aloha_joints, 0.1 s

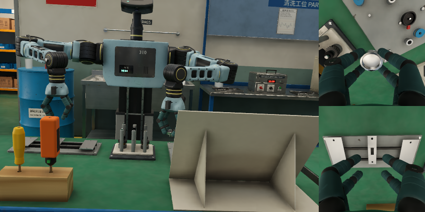R joints 109 76 -114 124 90 -82 -42, 389 -293 126, 0 0 -100, 0 100 0, 39, tips 18 -28 131, 19 27 131, -19 27 131, -19 -27 131. L joints 77 43 -82 100 -100 91 113, 481 163 104, 0 0 -100, 55 84 0, 23, tips 19 18 130, 19 -21 131, -19 -21 130, -19 19 130. Torso joints 741. Base. Camera 1563 62 415, -98 4 -19, 4 100 5
[1.349, 0.746, -1.430, 1.744, -1.738, 1.586, 1.975, 0.20, 0.019, 0.018, 0.130, 0.019, -0.021, 0.131, -0.019, -0.021, 0.130, -0.019, 0.019, 0.130, 1.895, 1.325, -1.995, 2.168, 1.574, -1.435, -0.741, 0.35, 0.018, -0.028, 0.131, 0.019, 0.027, 0.131, -0.019, 0.027, 0.131, -0.019, -0.027, 0.131, 0.741, 0.000, 0.000, 0.000]

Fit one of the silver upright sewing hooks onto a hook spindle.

[1.412, 0.667, -1.410, 1.806, -1.675, 1.658, 1.686, 0.07, 0.019, 0.010, 0.128, 0.019, -0.007, 0.126, -0.019, -0.007, 0.126, -0.019, 0.007, 0.126, 1.895, 1.326, -1.994, 2.168, 1.574, -1.434, -0.742, 0.35, 0.019, -0.028, 0.131, 0.019, 0.028, 0.131, -0.019, 0.028, 0.131, -0.019, -0.027, 0.131, 0.741, 0.000, 0.000, 0.000]
